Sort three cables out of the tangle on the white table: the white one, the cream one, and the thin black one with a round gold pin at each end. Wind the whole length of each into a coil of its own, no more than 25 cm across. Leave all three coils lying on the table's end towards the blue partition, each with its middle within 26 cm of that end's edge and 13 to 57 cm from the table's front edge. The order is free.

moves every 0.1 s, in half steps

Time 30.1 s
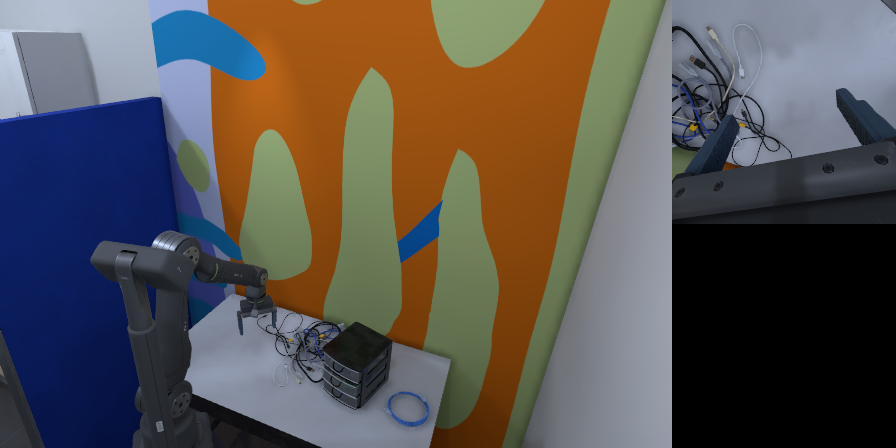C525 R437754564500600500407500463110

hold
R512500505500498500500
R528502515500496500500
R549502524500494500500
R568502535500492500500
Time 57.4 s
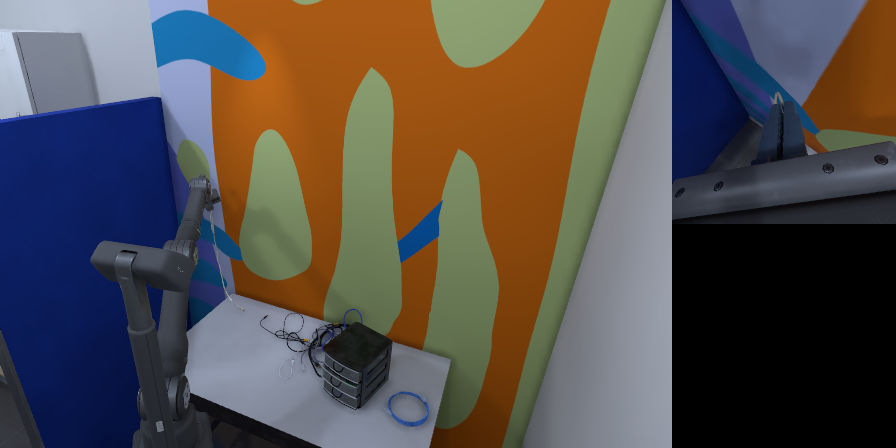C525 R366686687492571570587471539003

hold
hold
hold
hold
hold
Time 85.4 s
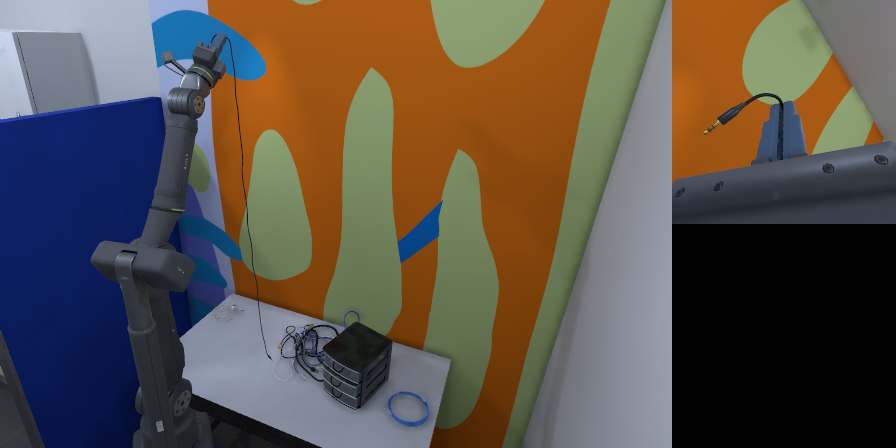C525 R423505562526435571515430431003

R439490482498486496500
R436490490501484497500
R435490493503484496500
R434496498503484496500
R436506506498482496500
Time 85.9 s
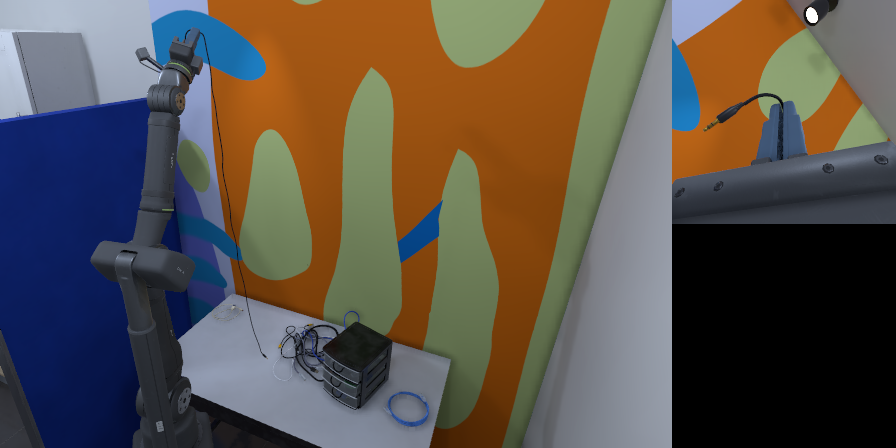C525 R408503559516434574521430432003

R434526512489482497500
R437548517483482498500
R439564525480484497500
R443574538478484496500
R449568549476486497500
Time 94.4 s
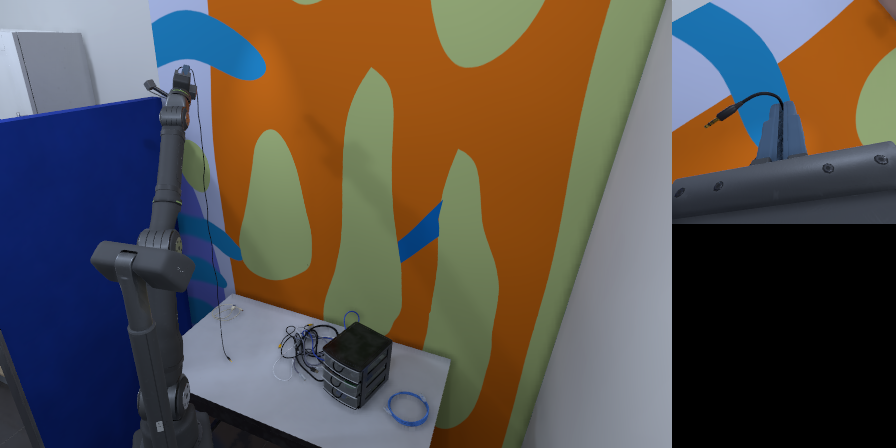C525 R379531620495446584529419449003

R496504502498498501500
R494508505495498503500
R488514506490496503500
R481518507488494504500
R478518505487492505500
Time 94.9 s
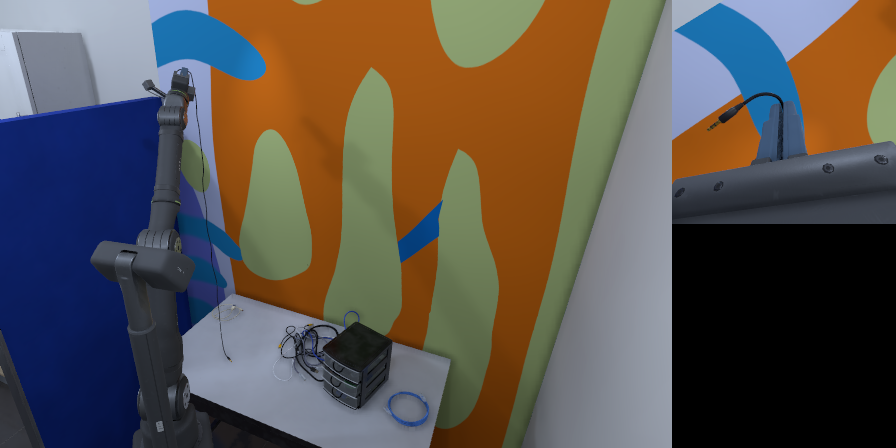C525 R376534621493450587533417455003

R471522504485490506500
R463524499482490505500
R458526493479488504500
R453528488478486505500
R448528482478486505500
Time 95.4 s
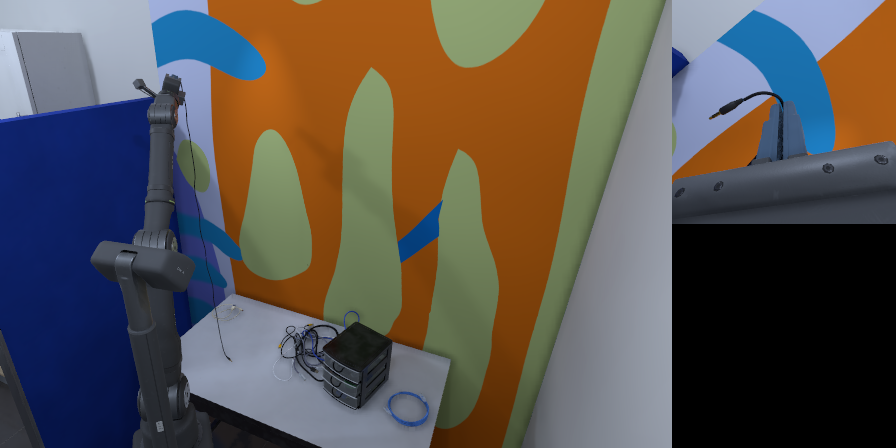C525 R366540620486465593541413474003

R445530477476486506500
R442530467473486505500
R439536460471484504500
R439536453471484504500
R444538444468484503500
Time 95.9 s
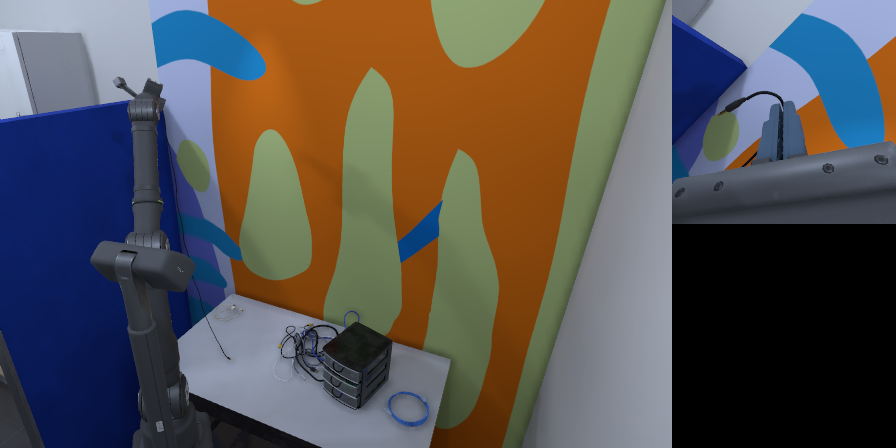C525 R350549611474488596547412501003

R444542436465484502500
R452542428465486502500
R460544426464488501500
R468544422462488500500
R478546419462490500500
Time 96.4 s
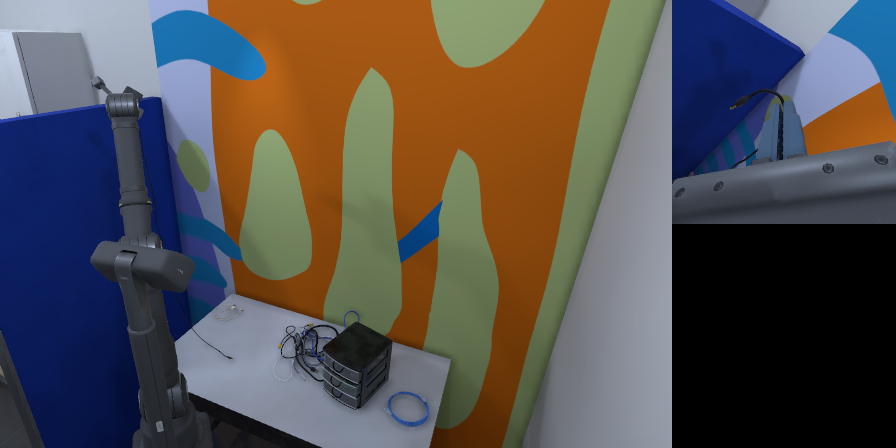C525 R337561591463519591547419536003

R489548418463494499500
R499548415462496497500
R509552417459498494500
R518554418460500492500
R530554424461502491500
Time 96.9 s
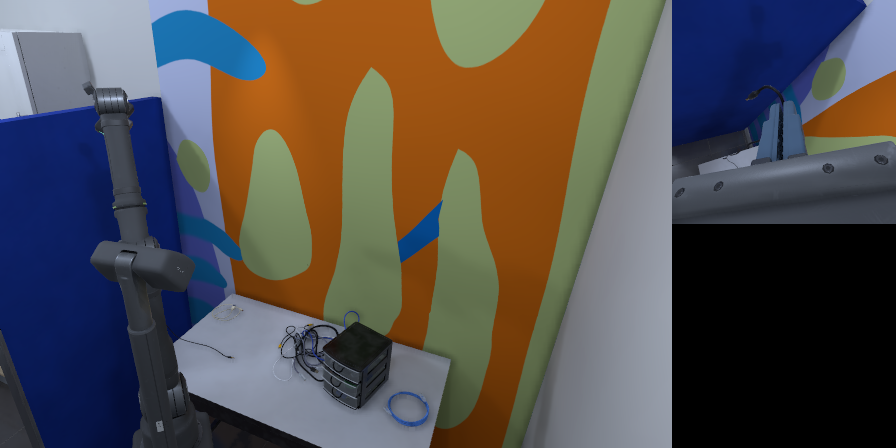C525 R337573571461547579544434561003

R538556426460504489500
R547558435461508486500
R557556441468510485500
R563554452474512489500
R567552461479514490500
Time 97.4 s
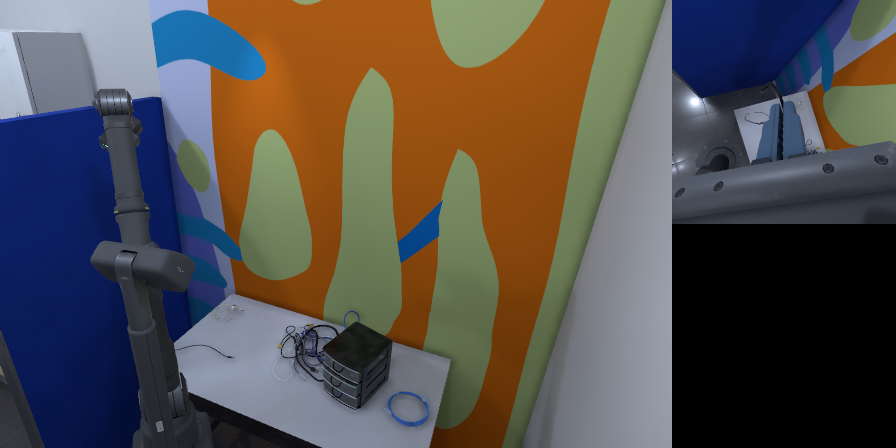C525 R349588553471573562542452577003

R572552478483518493500
R577552496486524494500
R577552514486526494500
R577548523486528494500
R577546527487528496500
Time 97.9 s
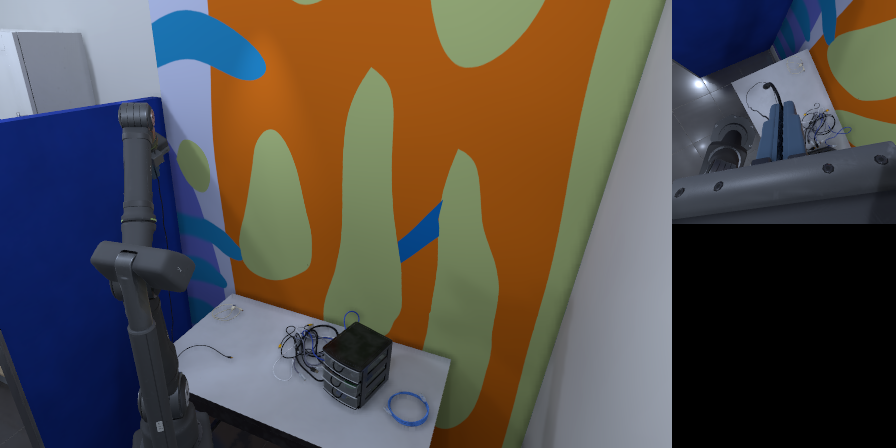C525 R369602551487584553555462574003

R578544525487528496500
R579544522487528498500
R579546518486526498500
R579548513486526498500
R576550517484524499500
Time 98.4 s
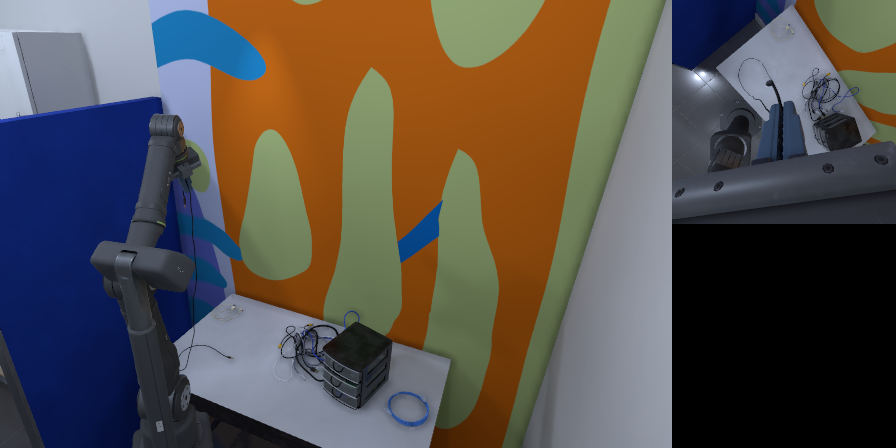C525 R391615556500590543572470562003

R566550527486516498500
R558552542485508497500
R547550552484498495500
R539550563484490495500
R527550565486478494500
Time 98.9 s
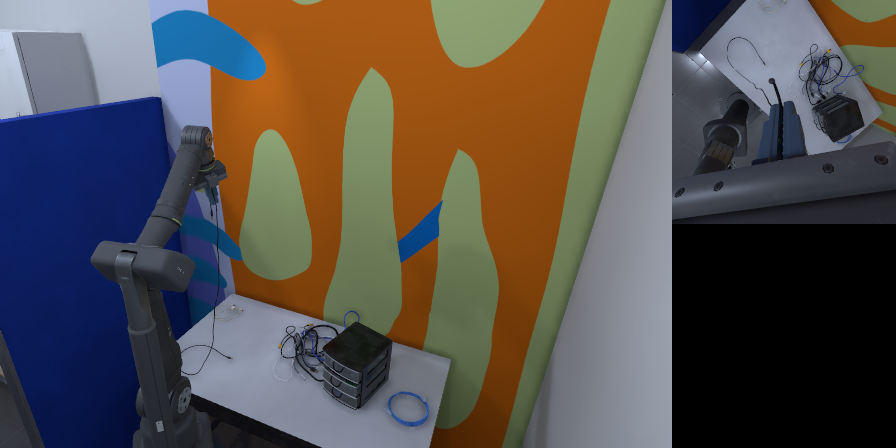C525 R408630568505596528575478562003

R519552567486468494500
R508552568486458494500
R500552570487452493500
R490552568489448492500
R481554568487442493500
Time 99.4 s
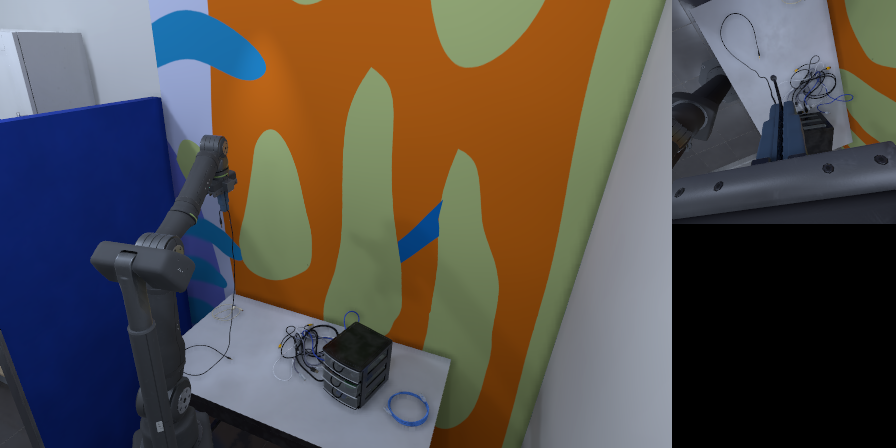C525 R410644586503599517543484589003

R472554564488440495500
R465554559488440495500
R457552552489438497500
R451554548489436497500
R444552540490436498500
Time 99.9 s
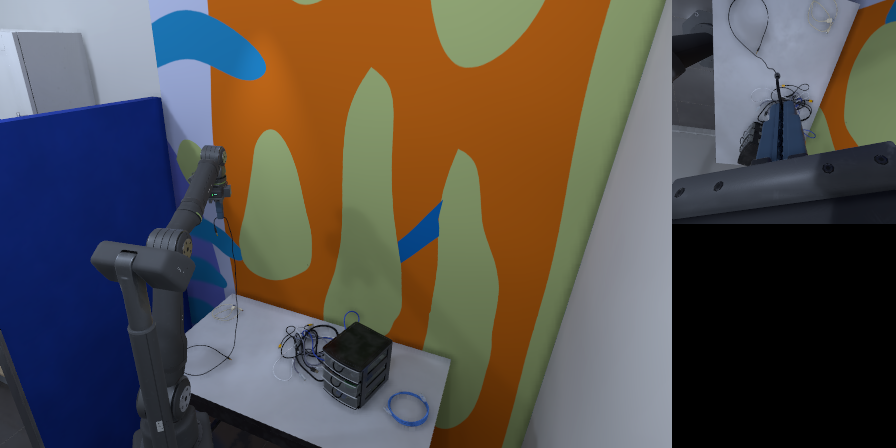C525 R400659602501600506486494599003

R437554535490434498500
R434554525493432499500
R434554516496432500500
R435552509497436499500
R437548501500440500500
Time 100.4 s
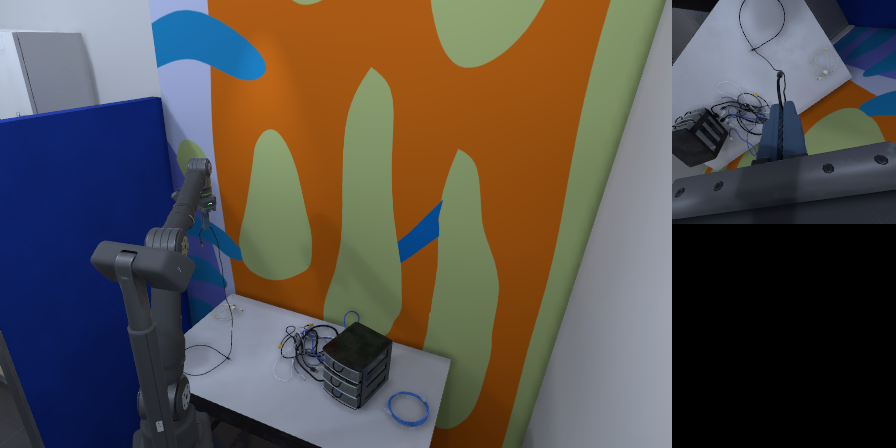C525 R384672608500600500435500576003

R442544492500442500500
R448542486500446500500
R454538485498452501500
R459534483501456502500
R464532483501462502500
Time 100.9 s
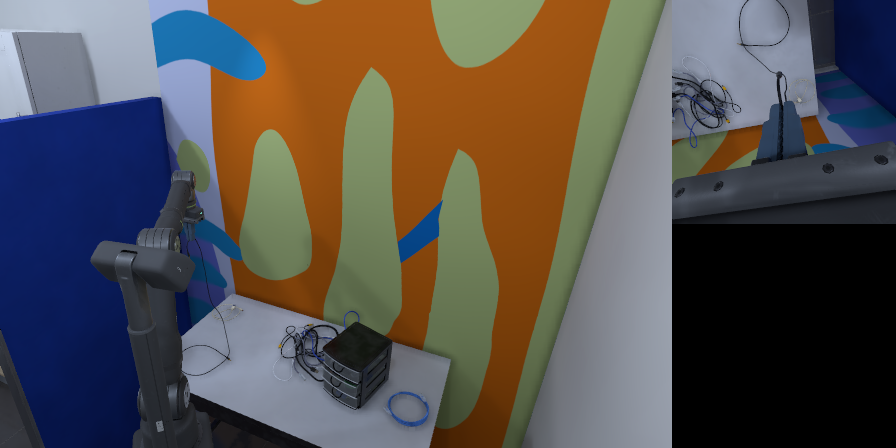C525 R370684606500600500406500535003

R469528480500466500500
R475524482500470500500
R480518483500476500500
R489512492500486500500
hold
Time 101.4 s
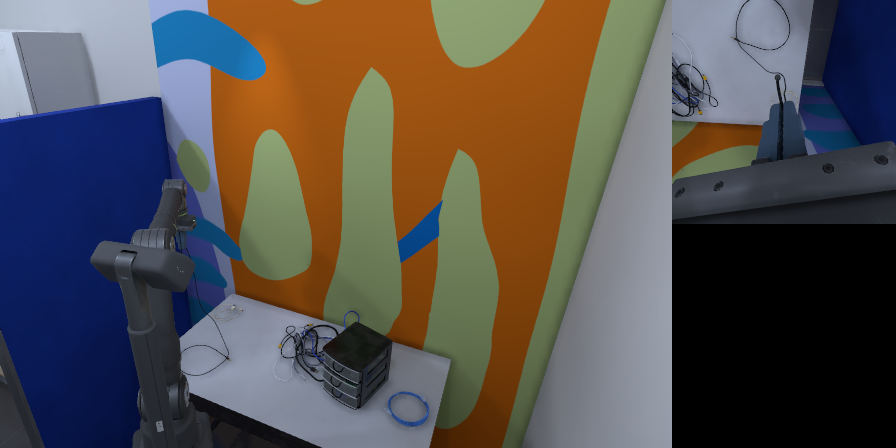C525 R362691601500600500400500507003

hold
hold
hold
hold
hold
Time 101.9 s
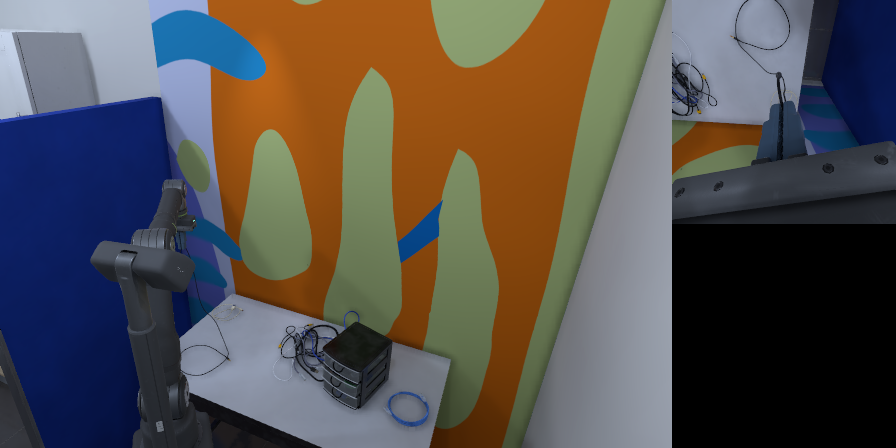C525 R363691601500600500400500507003

hold
hold
hold
hold
hold
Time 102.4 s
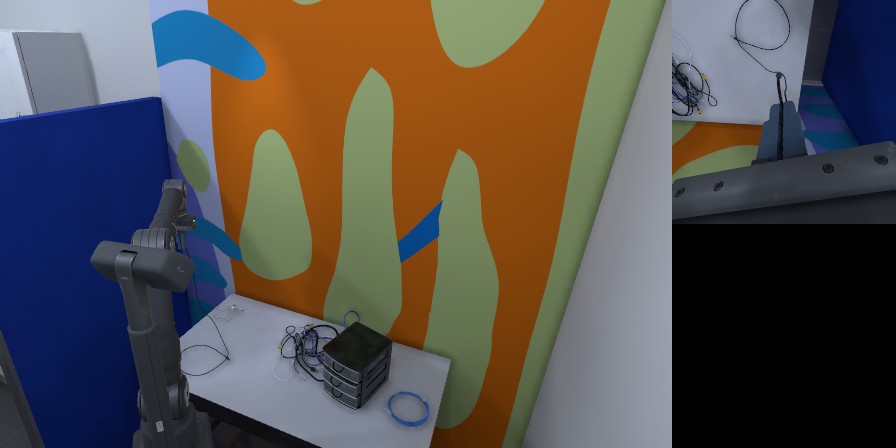C525 R363691601500600500400500507003

R493510499500490500500
R487522500500480500500
R483534502500470500500
R482544500500462500500
R481556494500452500500
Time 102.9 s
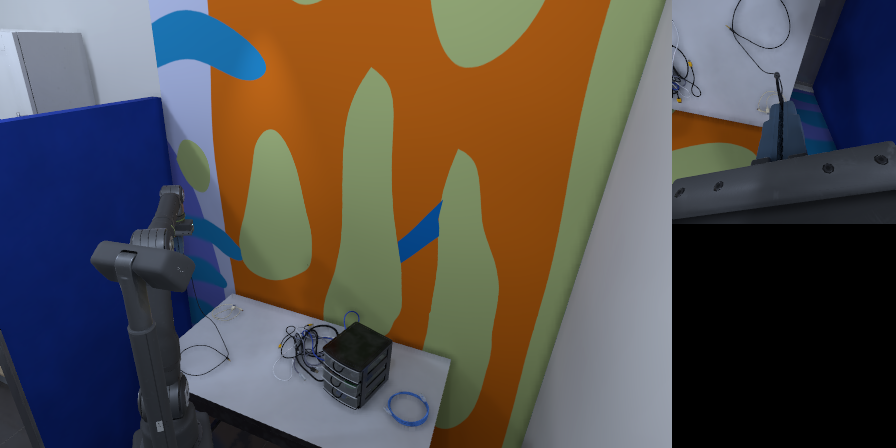C525 R359697602500600500401500486003

R480566488500444500500
R478570475500438500500
R476572463500434500500
R478570453500434500500
R480568448500436500500
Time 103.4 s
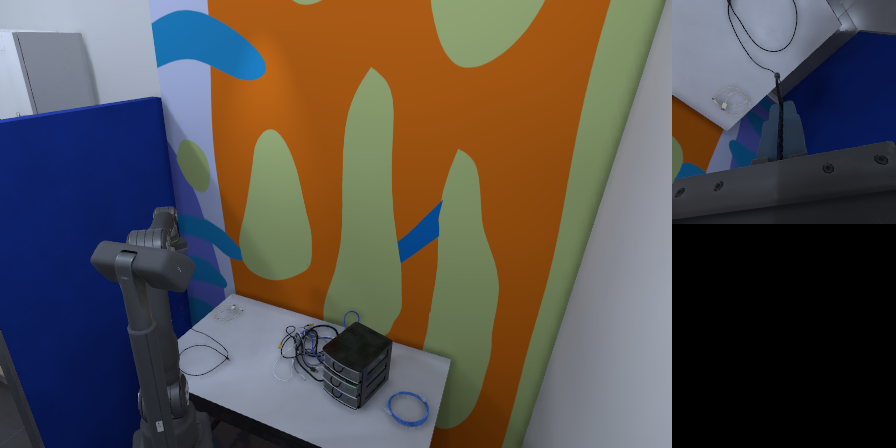C525 R353717594500600500425500434003

R484564443500440500500
R487564439500440500500
R495562437498442501500
R501560436498446501500
R511560438500448500500
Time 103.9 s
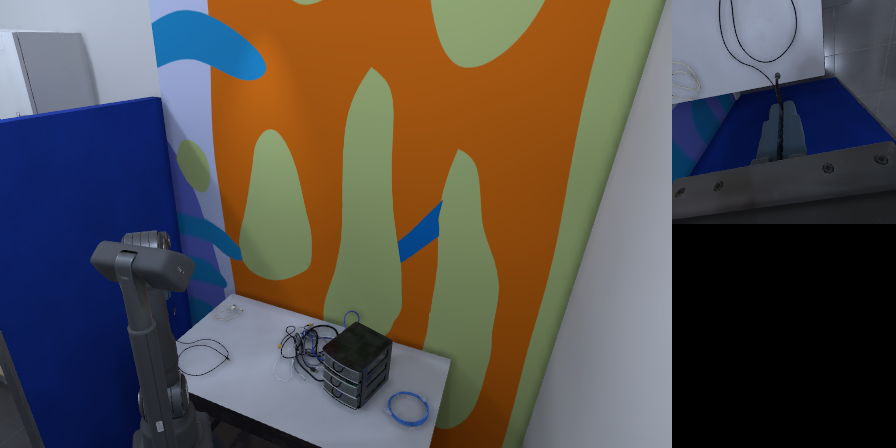C525 R351734578500600500471500404003

R518558439500450500500
R526560441500452500500
R532560445500456500500
R540560450500458500500
R546556454500462500500
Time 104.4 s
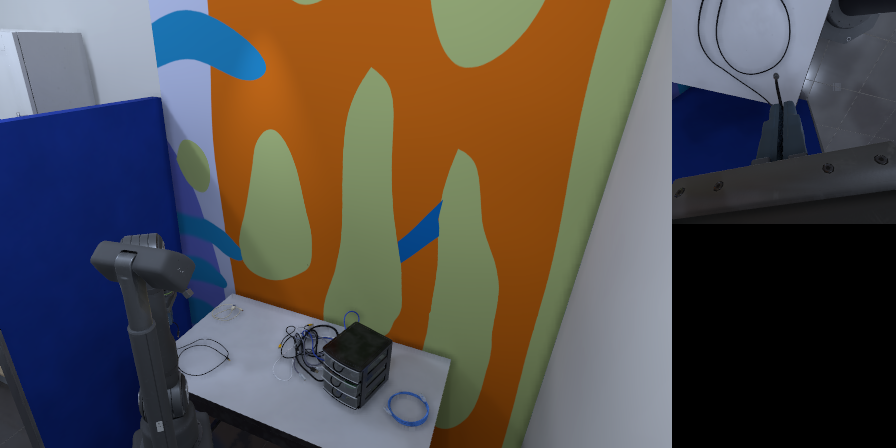C525 R358750562500600500514500401003

R551558460500464500500
R554556470499466498500
R560558480499466498500
R562558490500464500500
R563556508500458500500
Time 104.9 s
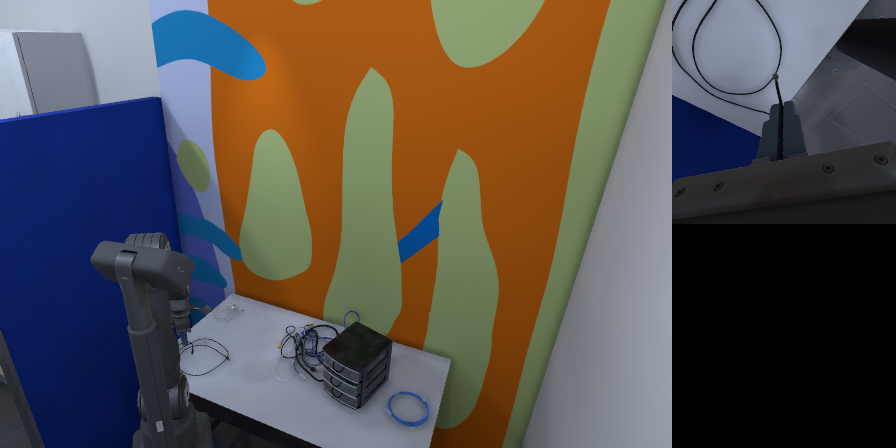C525 R373766555499600500546500411003

R560552525502452499500
R553550542502448499500
R546548550502448499500
R539544558501452497500
R533542564502454499500
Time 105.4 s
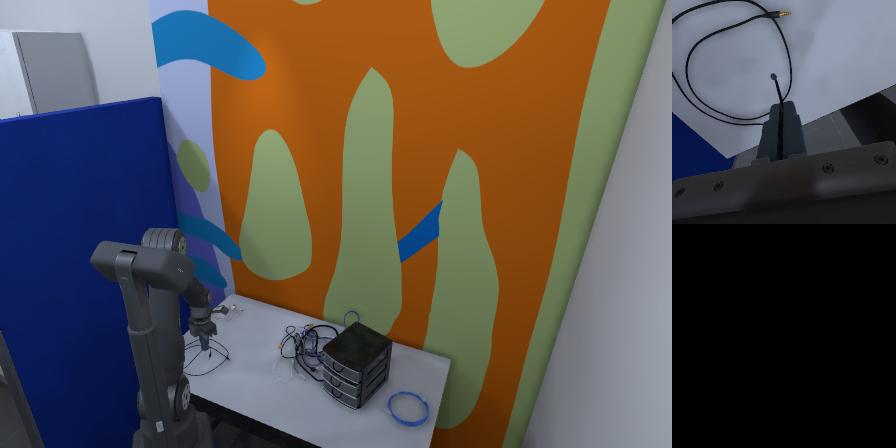C525 R387780566500600500581500441003

R522544563500456500500
R515548555500462500500
R515554533502472499500
R515558508502480499500
R514556488
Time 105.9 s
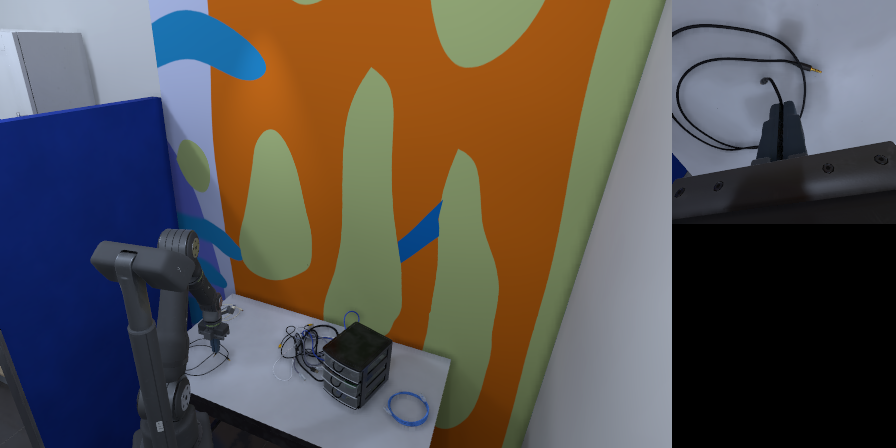C525 R392793577500600500595500469003

R513554477500496500500
R511546474
R509534478500502500500
R506520486
hold
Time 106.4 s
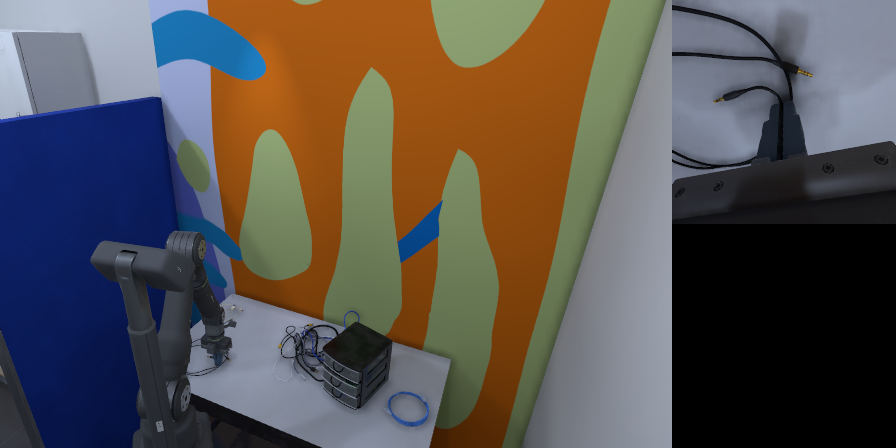C525 R395804571500600500595500470003

hold
hold
hold
R500500500500500500513
hold
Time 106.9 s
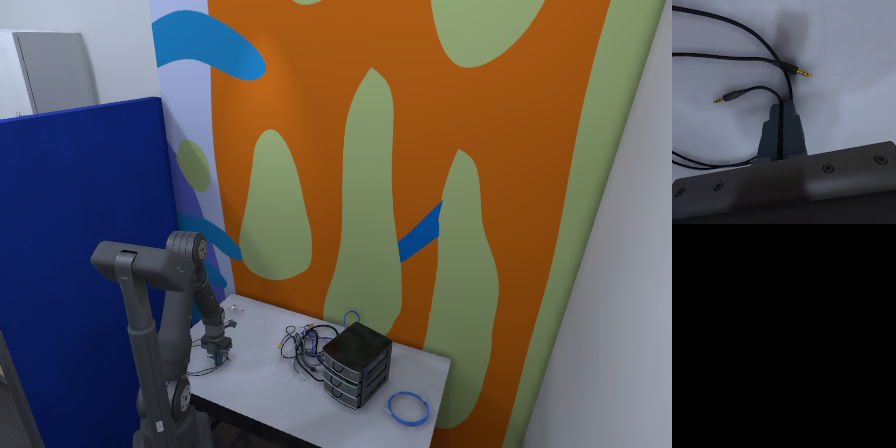C525 R395804571500600500595500470003

hold
hold
hold
hold
R498480501500500500520
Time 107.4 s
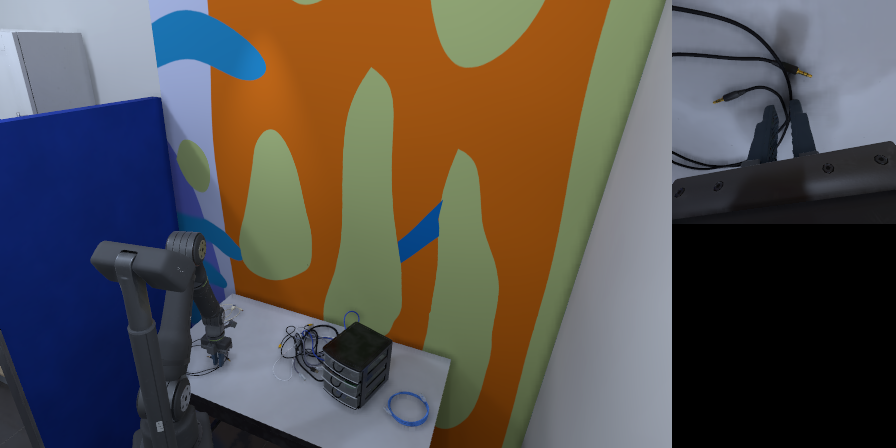C525 R395804571500600500595500470016

R500456500
R508432498500502500500
R524420494500508500500
R559428487500520500500
R595444480500534500500
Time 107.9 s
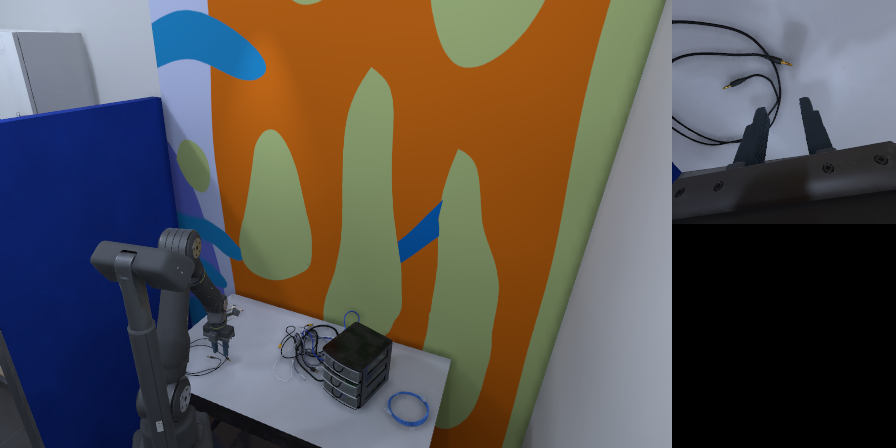C525 R401787570500600500593500463036

R615460474500540500500
R620470471500542500500
R625474471499544498500
R624474474499544498500
R624474474499544498500
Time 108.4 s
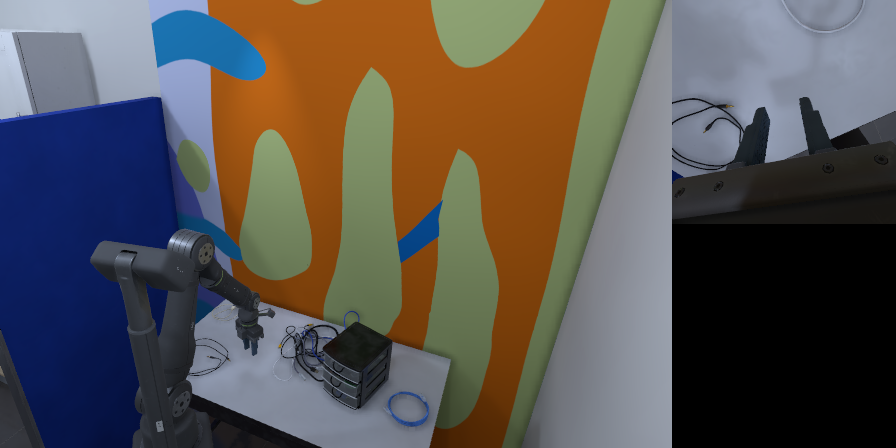C525 R433778562500600501572501430036

R623476472499542498500
R626482473499542498500
R619498474500540500500
R583534482500530500500
R545566490499516498500
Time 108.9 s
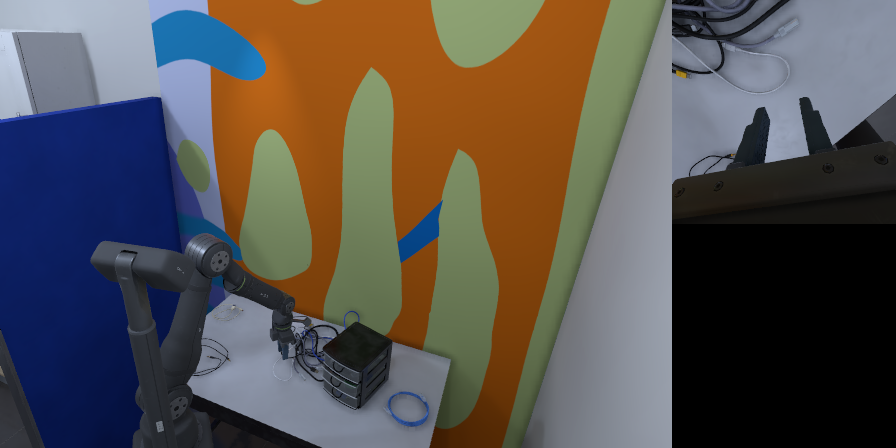C525 R462777555499600501542501409036

R519572497
R506556499499502498500
R500530500
hold
R500502500
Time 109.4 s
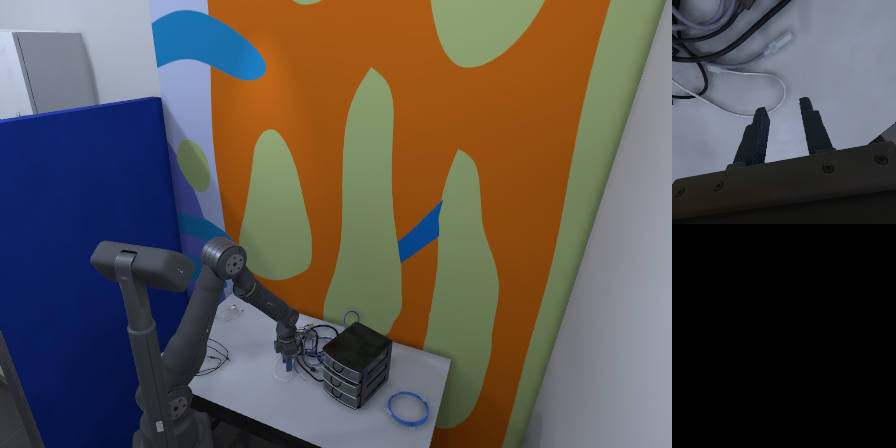C525 R465789555500600500540500408036

hold
R500504500500498500486
R500520500
R500542500500496500500
R500554500500496500500
R499556498500496500500
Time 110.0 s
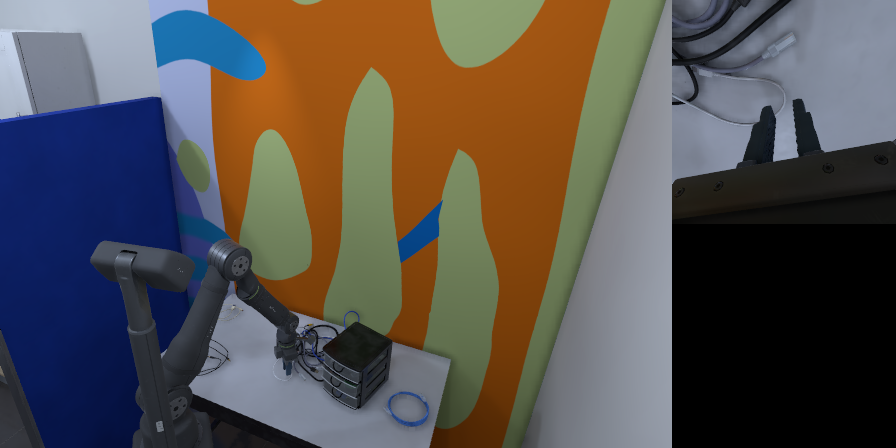C525 R465797555500600500542500409022

R500546500
R500536500
R500526500
R500522500
R500512500
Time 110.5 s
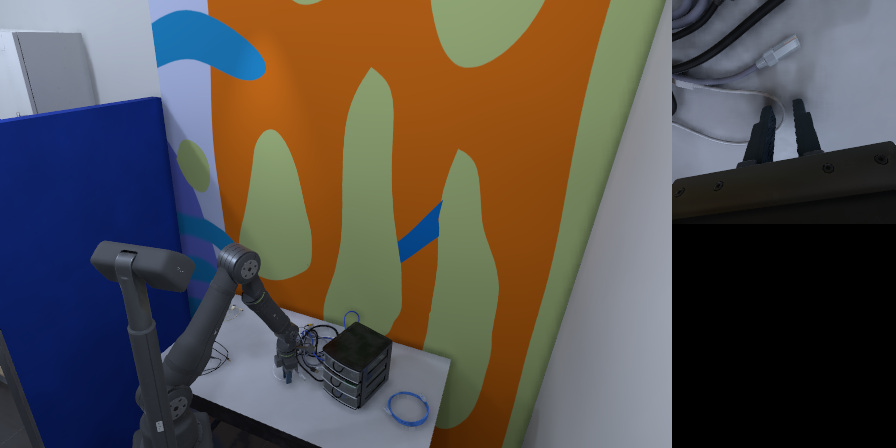C525 R465806555500600500543500410022

hold
R500502500
R500502500
hold
hold
R500502500500500500496
R500500500
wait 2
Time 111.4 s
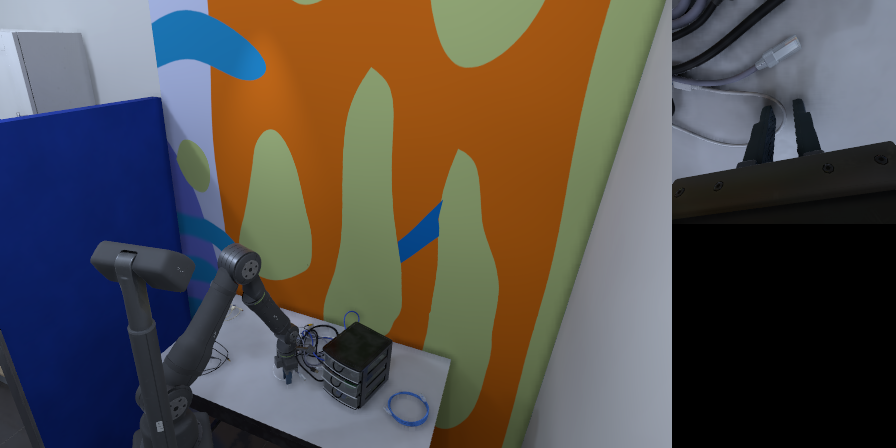C525 R465806555500600500543500410018

hold
R500500500500500500496
hold
R500500500500500500496
hold
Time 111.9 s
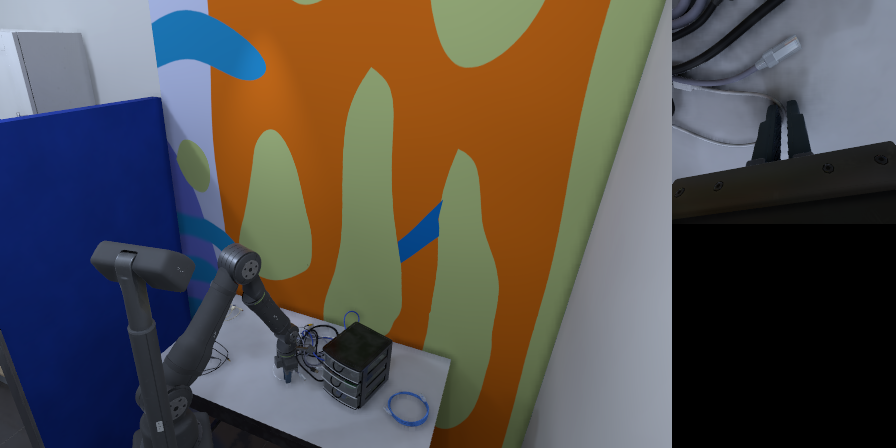C525 R465806555500600500543500410010

R500500500500500500497
hold
R500500500500500500497
R500496500
R501480506500498500500
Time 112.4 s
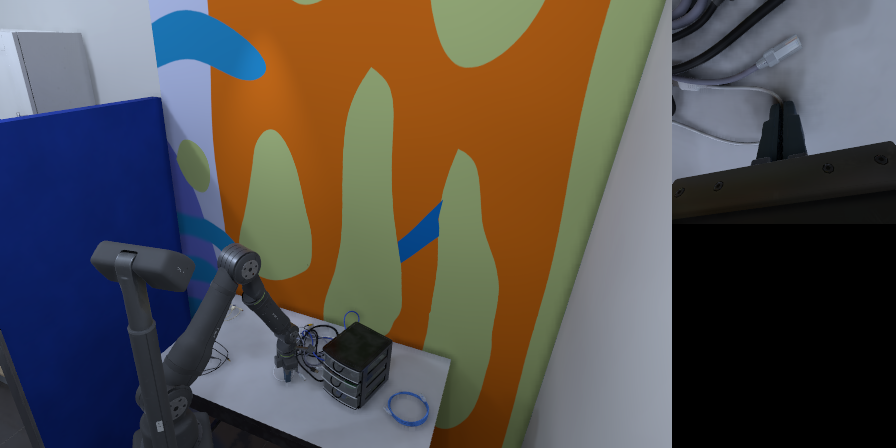C525 R465805555500600500543500410003

R500458513
R498434522500496500500
R500412530500496500505
R505392545500494500500
R511382560502494499500
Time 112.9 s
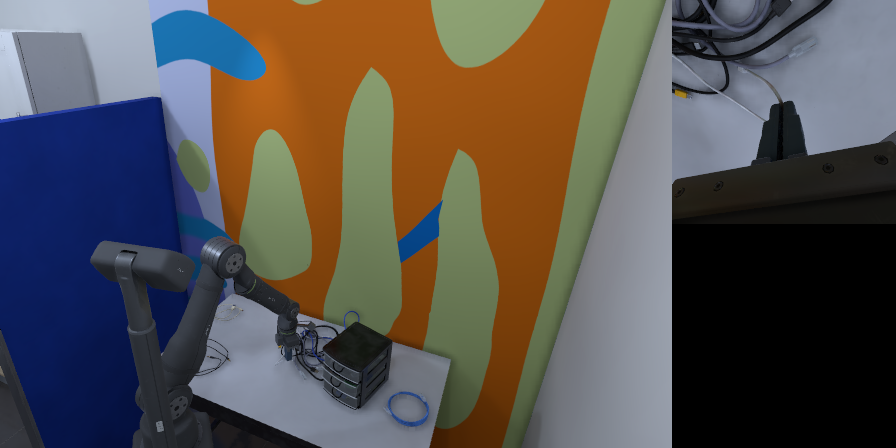C525 R465783563501600500547500412003

R515382569507494496500
R519376576515494490505
R519376580523494484500
R521378579527494479500
R520376578531494477500
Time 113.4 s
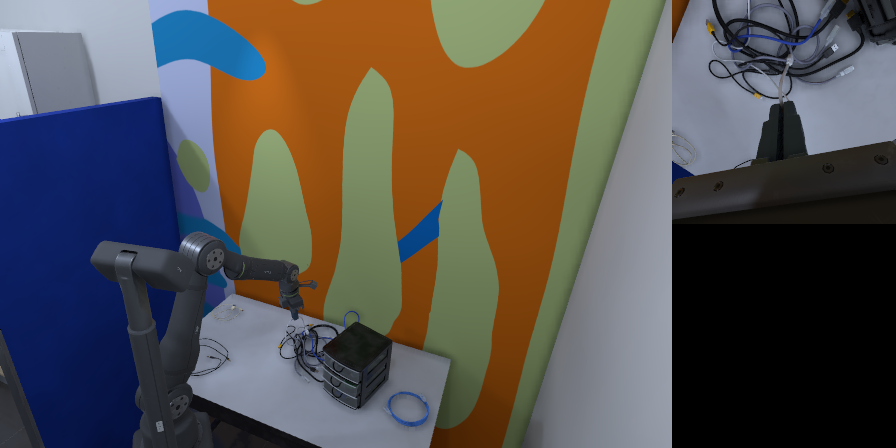C525 R470753582512598516552507415003

R519372576534494478500
R518370565534494478500
R518364556535496477500
R516356548537498476500
R513358543537498476500
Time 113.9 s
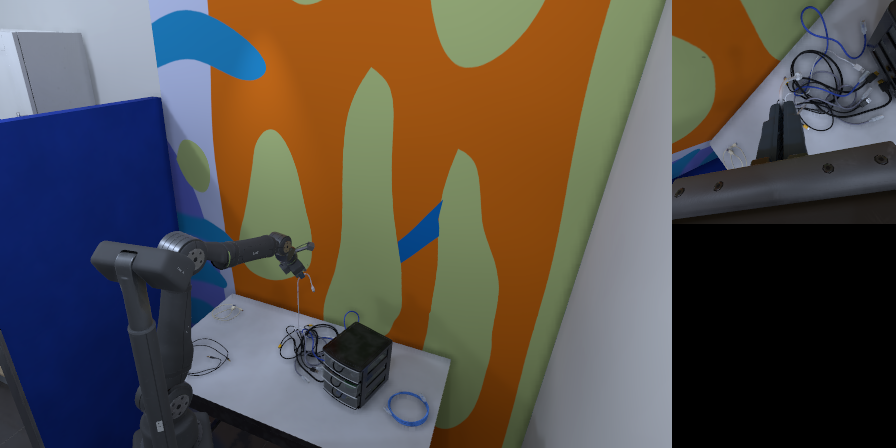C525 R476712600532581549559523423003

R514356540537498476500
R514352540537498476500
R513350538537498476500
R512350532537498476500
R512352523538500478500
